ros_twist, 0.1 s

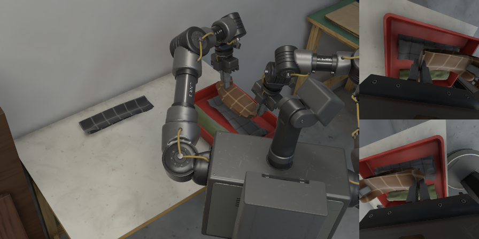R 486 31 123, 14 15 -98, -68 -70 -21, 6. L 616 168 123, -16 -16 -97, -68 -70 23, 6. Base. Camera -748 160 1212, 72 10 -69, 16 -99 3

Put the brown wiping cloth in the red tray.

right_twist: {linear: {x: -0.018, y: 0.029, z: -0.064}, angular: {x: 0.00, y: 0.00, z: 0.09}}
right_gripper: {position: 0.006}
left_twist: {linear: {x: -0.019, y: 0.030, z: -0.072}, angular: {x: 0.01, y: 0.00, z: 0.09}}
left_gripper: {position: 0.006}
cmd_vel: {linear: {x: 0.000, y: 0.000}, angular: {z: 0.00}}
